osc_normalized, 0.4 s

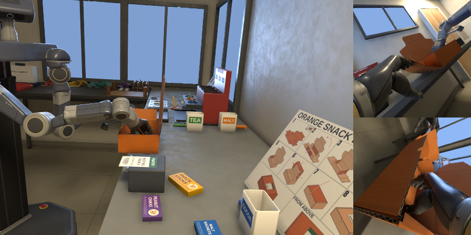R 607 169 797, 43 27 -86, -46 89 5, 62, tips 11 11 124, 20 86 125, 4 88 125, -13 89 122, -27 91 109. L 371 394 825, 78 -30 -56, -54 15 -83, 87, tips 15 5 124, 21 -97 126, 4 -98 125, -12 -99 122, -28 -99 105. Base. Camera 1125 -782 1204, -35 90 -25, 92 38 6

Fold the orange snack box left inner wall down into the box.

[0.000, 0.000, 0.000, 0.000, 0.000, 0.000, -0.40, 0.000, 0.000, 0.000, 0.000, 0.000, 0.000, 0.000, 0.000, 0.000, 0.000, 0.000, 0.000, 0.000, 0.000, 0.000, 0.190, -0.188, 0.272, 0.273, 0.106, -0.250, -0.85, 0.000, 0.000, 0.000, 0.000, 0.000, 0.000, 0.000, 0.000, 0.000, 0.000, 0.000, 0.000, 0.000, 0.000, 0.000, 0.000, 0.000, 0.000]
